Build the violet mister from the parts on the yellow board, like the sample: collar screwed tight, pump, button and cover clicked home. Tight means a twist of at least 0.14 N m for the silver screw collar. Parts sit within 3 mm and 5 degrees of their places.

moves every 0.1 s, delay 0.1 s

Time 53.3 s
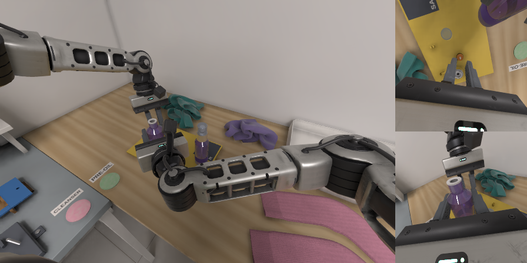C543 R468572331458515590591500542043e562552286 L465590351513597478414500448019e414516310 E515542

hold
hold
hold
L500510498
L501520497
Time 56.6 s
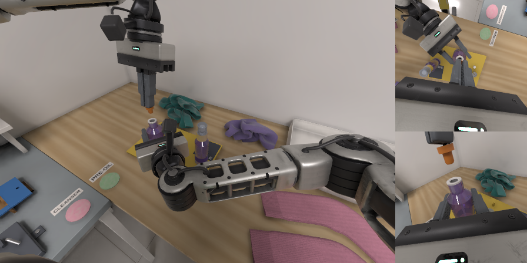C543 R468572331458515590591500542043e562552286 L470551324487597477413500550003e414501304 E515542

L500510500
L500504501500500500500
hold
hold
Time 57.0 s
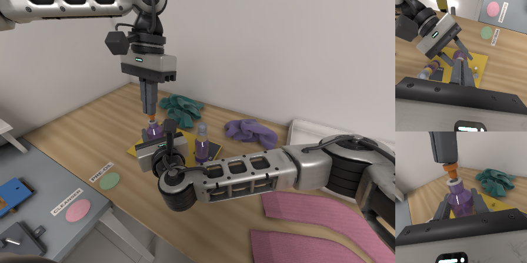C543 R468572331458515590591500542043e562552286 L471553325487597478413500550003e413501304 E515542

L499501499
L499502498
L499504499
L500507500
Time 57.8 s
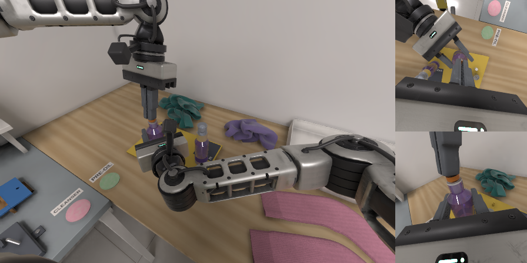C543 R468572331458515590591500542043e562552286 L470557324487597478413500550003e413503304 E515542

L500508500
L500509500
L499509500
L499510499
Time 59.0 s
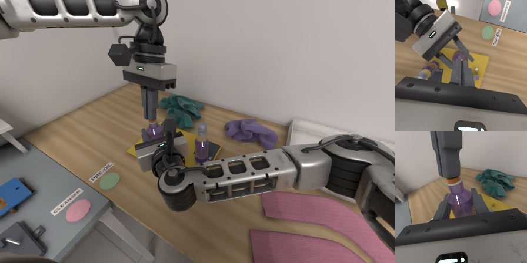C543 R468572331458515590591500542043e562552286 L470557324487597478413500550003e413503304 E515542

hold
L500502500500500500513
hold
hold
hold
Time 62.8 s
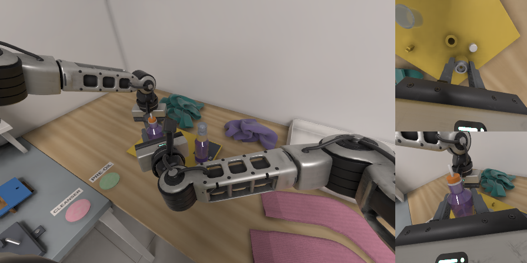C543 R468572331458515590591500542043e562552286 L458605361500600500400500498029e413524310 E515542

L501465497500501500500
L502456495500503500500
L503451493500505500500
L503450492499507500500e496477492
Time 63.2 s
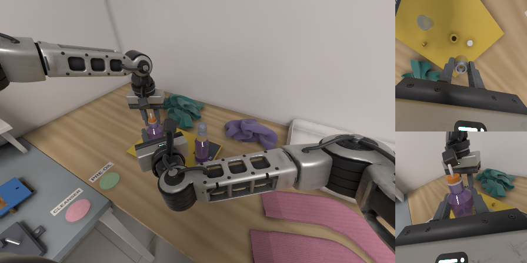C543 R468572331458515590591500542043e562552286 L459586359500600501400500503029e410516307 E515542

L504450490499509500500
L505450486500510500500
L506452483500511500500
L507454480500513501500
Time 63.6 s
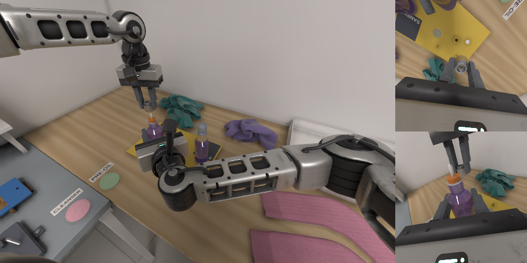C543 R468572331458515590591500542043e562552286 L461564353501600501402500517029e408508303 E515542

L510457475499515501500
L512461470499517500500
L513470465499520500500
L514480462500523500500e496490492
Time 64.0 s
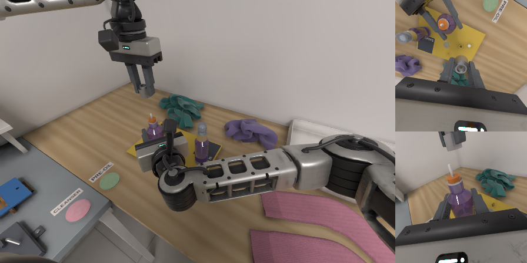C543 R468572331458515590591500542043e562552286 L465547340500600500409500542029e406502300 E515542

L514494463500524500500e496494494
L512506467499523500500e496500497
L508516478499516500500
L505521488499508499500
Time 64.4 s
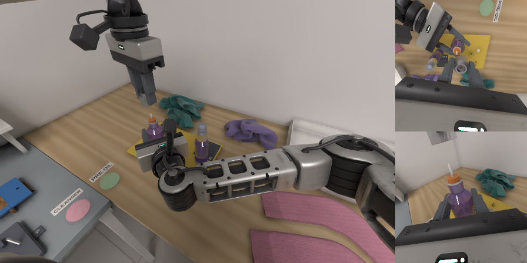C543 R468572331458515590591500542043e562552286 L470548327500600501426499567029e405501298 E515542

L503521495499503499500
L501517499500501500500
L500509500
hold
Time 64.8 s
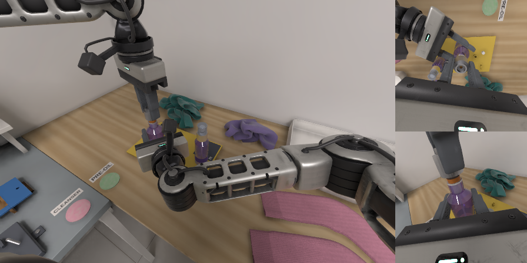C543 R468572331458515590591500542043e562552286 L471556325500600500429500571029e404504299 E515542

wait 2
L500501501
L499502501
L499506500
L500509500
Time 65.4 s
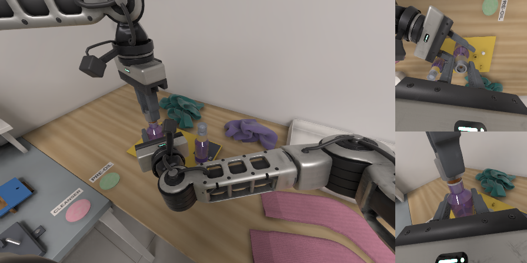C543 R468572331458515590591500542043e562552286 L471556325500600500429500571029e403505299 E515542

L500509500
L500508500
L500506500
L500503500500504500500
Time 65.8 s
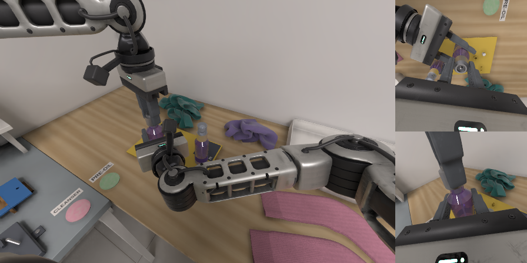C543 R468572331458515590591500542043e562552286 L471560325500600500429500571029e403506300 E515542

L500501500500523500500
L500501500500543500500e500503501
L500501500500552500500
L500501500500554500500
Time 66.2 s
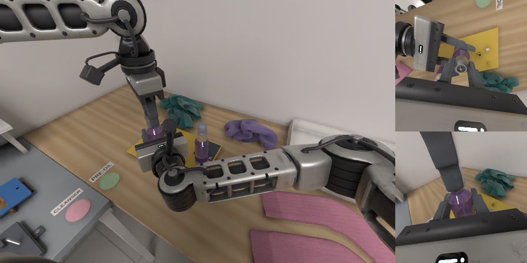C543 R468572331459515590591500542043e562552286 L471560325500600500465500594029e403507300 E515542

L500501500500555500500e500505502
L500501500500555500500
L500501500501555500500
L500501500500554500500e500505502
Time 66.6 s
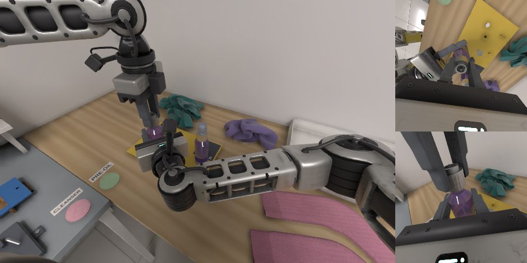C543 R468572331458515590591500542043e562552286 L471560325500600500545500589029e403510301 E515542

L500502500500554500500
L500501500500555500500
L500501500500555500500e500503501
L500501500500554500500
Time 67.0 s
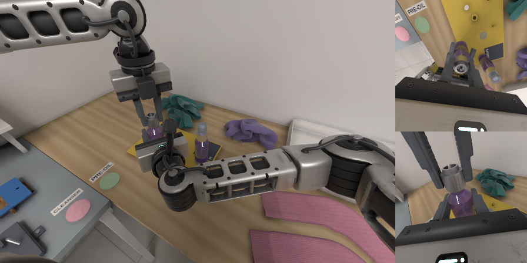C543 R468572331458515590591500542043e562552286 L471561325500600500596500528029e403512302 E515542

L500501500500554500500
L500502500500555500500
L500501500501555500500e500504501
L500501500501551500512
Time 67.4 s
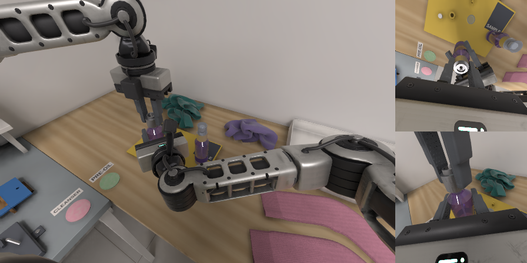C543 R468572331458515590591500542043e562552286 L471561325500600500586500450029e403514302 E515542

L500501500500532500500
hold
L500500500500502500500
L500500500500496500500
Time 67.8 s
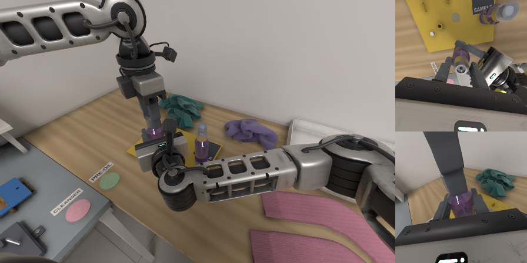C543 R468572331458515590591500542043e562552286 L471561325500600500561500421041e403515302 E515542

L500500500500478500500
L500500500500458500500e500494498
L500500500500449500500
L500499500500447500500
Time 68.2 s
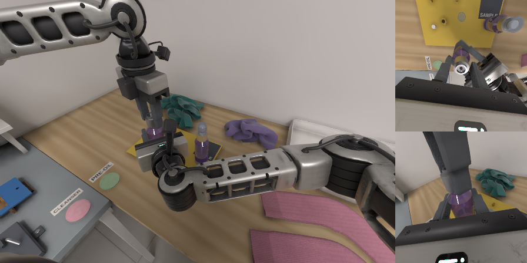C543 R468572331458515590591500542043e562552286 L471561325500600500588500452041e403513302 E515542

L500500500500446500500
L500500500500447500500e500494498
L500500500500447500500
L500500500500447500500
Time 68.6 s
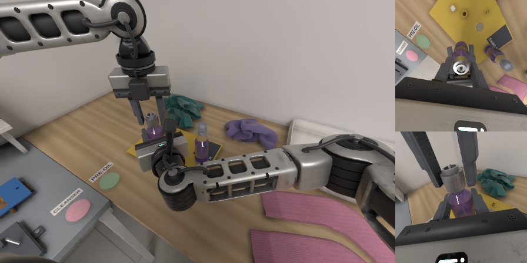C543 R468572331458515590591500542043e562552286 L471561325500600500596500529041e403511301 E515542

L500500500500447500500e500493498
L500500500500447500500
L500500500500447500500
L500500500500447500500
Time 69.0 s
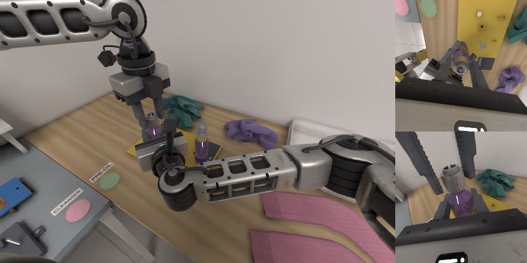C543 R468572331458515590591500542043e562552286 L471561325500600500546500589041e403509301 E515542

L500500500500447500500e500494498
L500500500500447500500
L501499500500447500500
L500500500500447500500e501495498
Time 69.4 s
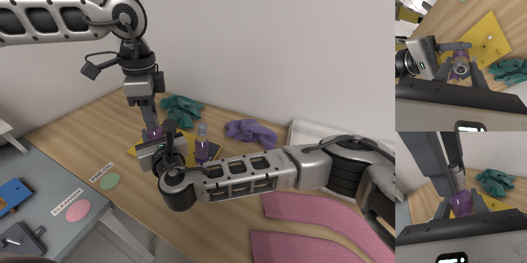C543 R468572331458515590591500542043e562552286 L471561325500600500478500597041e403508300 E515542

L500500500500447500500
L500500500500447500500
L500500500500446500500e501492497
L500500500500446500500
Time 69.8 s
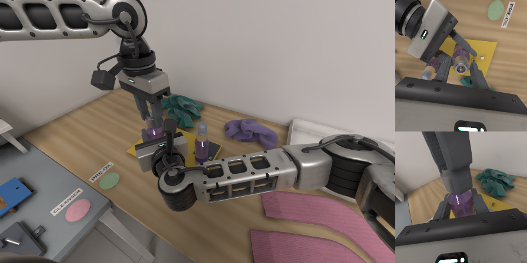C543 R468572331458515590591500542043e562552286 L471561325500600500415500552041e404506300 E515542

L500499500500447500500
L500500500500447500500
L500500500500447500500e502491497
L500500500500447500500
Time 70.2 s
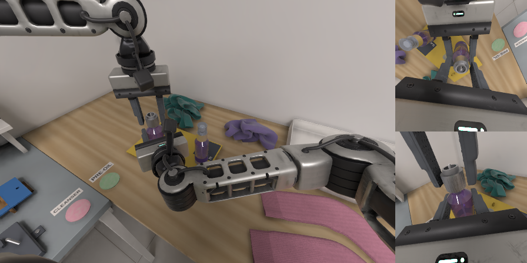C543 R468572331458515590591500542043e562552286 L471561325500600500403500475041e404503298 E515542

L500500500500447500500
L500500500500447500500
L500500500500447500500e503490496
L500500499500451500500
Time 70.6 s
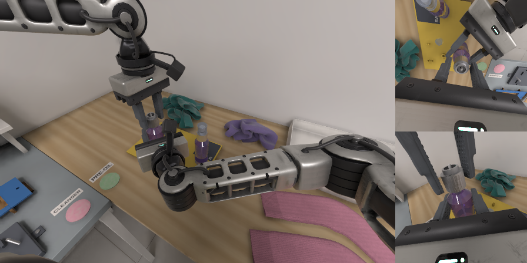C543 R468572331458515590591500542043e562552286 L471561325500600500459500409041e405498297 E515542

L500500500500469500500
L500500500
hold
L500500500500500500460
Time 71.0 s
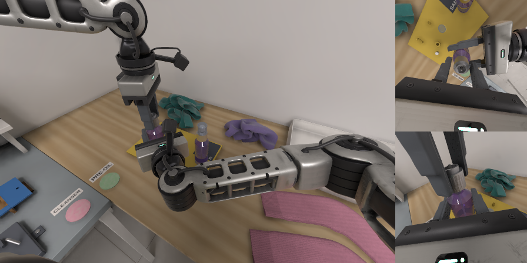C543 R468572331458515590591500542043e562552286 L471561325500600500496500400041e405497296 E515542

hold
L500500500
hold
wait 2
L500500500500522500500
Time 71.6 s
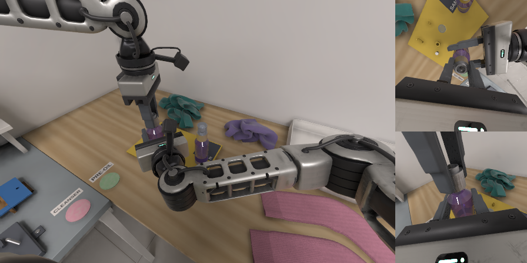C543 R468572331458515590591500542043e562552286 L471561325500600500496500400030e405497296 E515542

L500500500500544500500
L500500500500552500500
L500500500500553500500e499505502
L500500500500553500500
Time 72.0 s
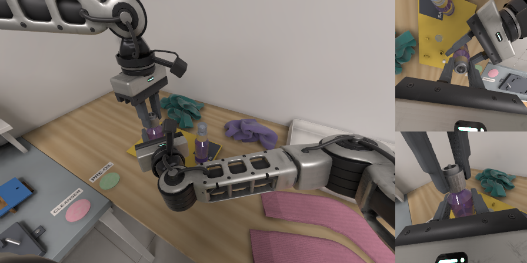C543 R468572331458515590591500542043e562552286 L471561325500600500439500421030e404500297 E515542

L500500500500552501500
L500501500500552501500
L500501500500553500500
L500500500500553500500e499504502
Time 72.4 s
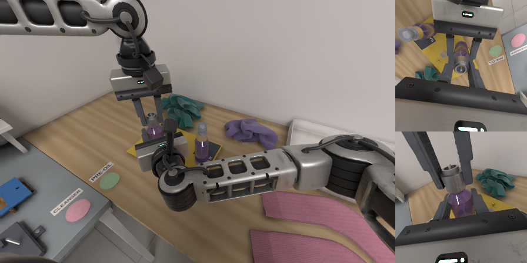C543 R468572331458515590591500542043e562552286 L471561325500600500401500488030e404504299 E515542

L499500500501553500500
L500500500501553500500
L500501500500553501500
L500501500500553501500e501503502
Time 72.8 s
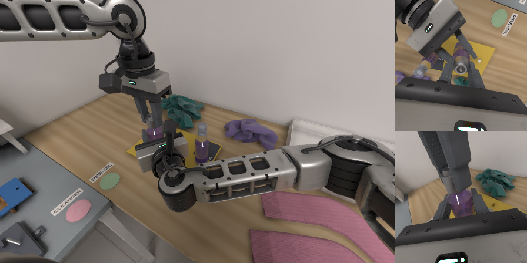C543 R468572331458514590591500542043e562553286 L471562325501600500422501562030e403507300 E515542

L500500500501553500500
L500500500501552500500
L500500500501552500500
L500500501501553501500e500503501
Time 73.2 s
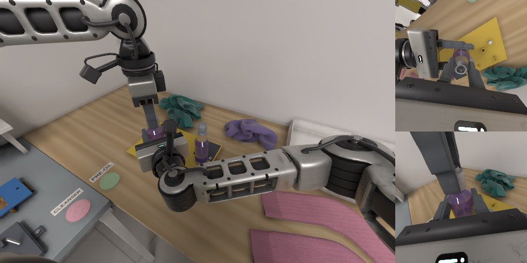C543 R468572331458514590591500542043e562553286 L471562325501600500489500599030e403509301 E515542

L500500501501553500500
L500500500500553500500
L500500500500553500500
R500500500499499500500 L500500500501553500500e500503501
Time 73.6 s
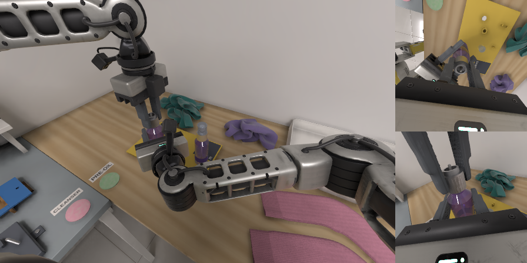C543 R468572331458515590591500542043e562552286 L471561325500600499563500578030e403511301 E515542

L500501500501552500500
L500500500501552500500
L500501500500553500500e500503501
L500501500500553500500
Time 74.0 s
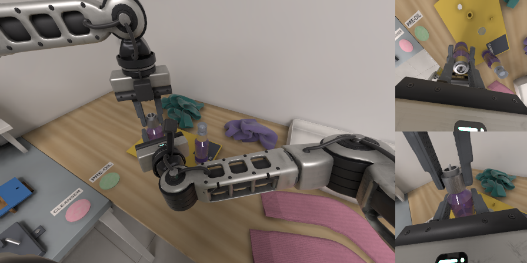C543 R468572331458515589590499543043e562552286 L471561325500600500599500510030e403513302 E515542

L500500500500553500500
L500500500500553500500
L500501500500549500511e500503501
L500500500500531500500
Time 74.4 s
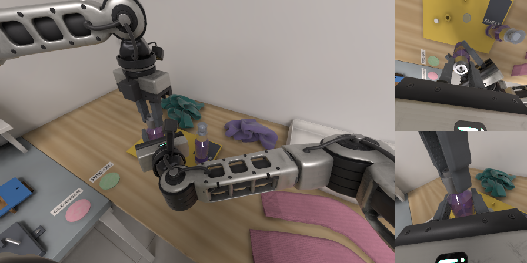C543 R468572331458515589590500543043e562552286 L471562325500600500577500437030e403515302 E515542

L500500500
hold
L500500500500496500500
L500500500500477500500
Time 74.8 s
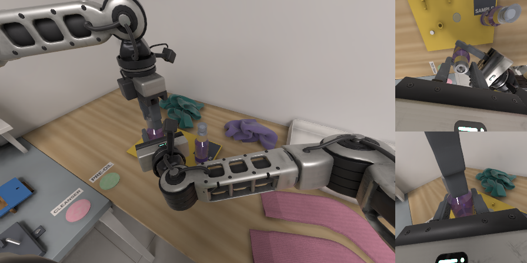C543 R468572331458515589590500543043e562552286 L471562325500600500565500424041e403515302 E515542

L500500500500456500500
L500500500500446500500e500494498
L500500500500445500500
L500500500500445500500
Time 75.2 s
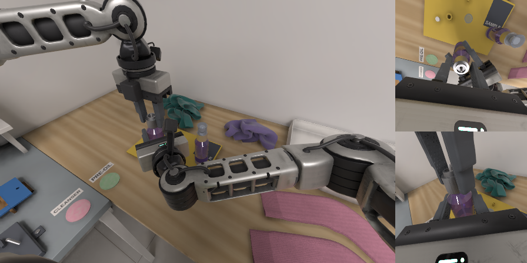C543 R468572331458515589590500543043e563552286 L471562325500600500595500468041e403514302 E515542

L500500500500445500500e500494498
L500500500500444500500
L500500500500444500500
L500500500500445500500
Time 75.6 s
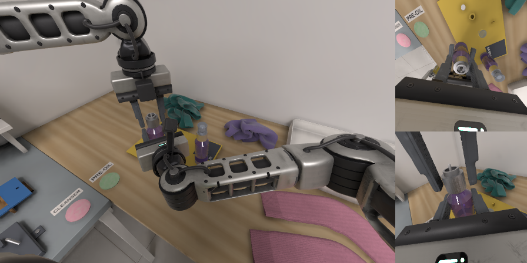C543 R468572331458515589590500543043e562552286 L471562325500600500582500557041e403511301 E515542

L500500500500445500500e500493498
L500500500500444500500
L500499500500444500500
L500500500500445500500
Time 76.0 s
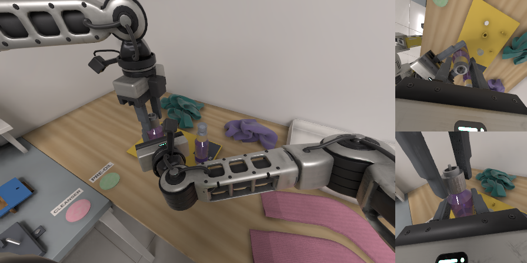C543 R468572331458515589590500543043e562552286 L471562325500600500512500599041e403509301 E515542

L500500500500445500500e500493497
L500500499500445500500
L500500500500445500500
L500500500500445500500e501493498
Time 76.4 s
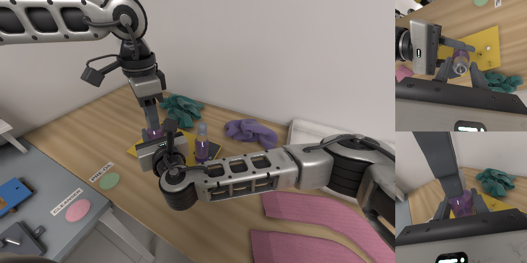C543 R468572331458515589590500543043e562552286 L471562325500600500444500583041e403507300 E515542

L500500500500444500500
L500500500500444500500
L500500500500445500500e501493497
L500500500500445500500
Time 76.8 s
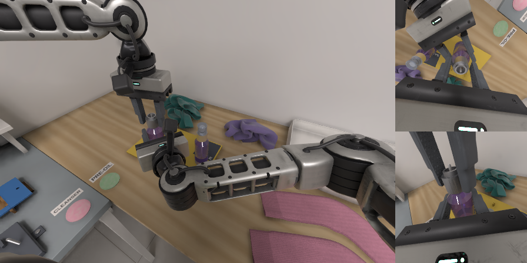C543 R468572331458515589590500543043e562552286 L471562325500600500400500503041e404504299 E515542

L500500500500448500500
L500500500500468500500
L500500500500489500500
L500500500500498500500
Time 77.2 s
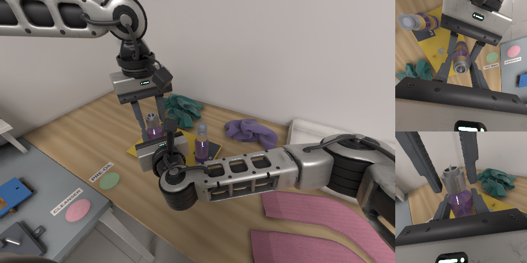C543 R468572331458515589590500543043e563552286 L471562325500600500415500447041e404502298 E515542

L500500500500500500460
hold
R500500500
hold
